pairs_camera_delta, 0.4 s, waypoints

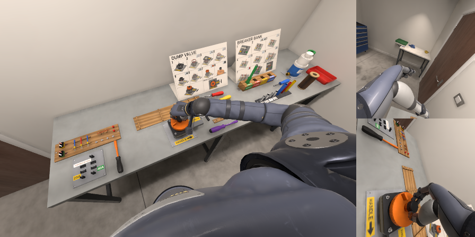R 7 -2 721, 10 31 94, -93 -30 19, 26, tips 16 25 125, 24 66 125, 6 66 125, -10 43 56, -22 41 51. L -506 -2 180, -65 -15 74, 63 -65 42, 96, tips 15 12 123, 21 -106 124, 4 -106 125, -13 -107 122, -28 -104 102. Base. Head -22 57. Camera 1613, 0 -54 -84

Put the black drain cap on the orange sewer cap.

R: position x=+0 y=+6 z=+10 grip=-15 thumb thumb_x=+0 thumb_y=+13 thumb_z=-3 index index_x=-1 index_y=-6 index_z=-2 middle middle_x=+0 middle_y=-6 middle_z=-2 ring ring_x=+0 ring_y=+0 ring_z=+0 little little_x=+0 little_y=+0 little_z=+0 | L: position x=+0 y=+0 z=+0 | base forward=+0 left=+0 turn_left=+0.0 | head pan=+0.1 tilt=-0.1
